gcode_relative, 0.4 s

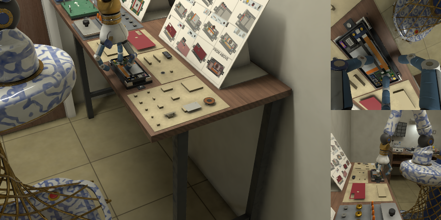R 373 40 829, 3 -6 -100, -50 86 -7, 59, tips 0 -38 139, 34 19 140, -30 18 138. Base. Camera 37 -980 1436, 35 72 -60, 89 -45 -2

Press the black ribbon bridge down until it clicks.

G91 G1 X0.8 Y0.0 Z15.6 A0.0 B0.0 C0.0 S66.2
M100 (thumb) 0.0 -1.1 1.0
M100 (middle) -2.8 1.4 1.5
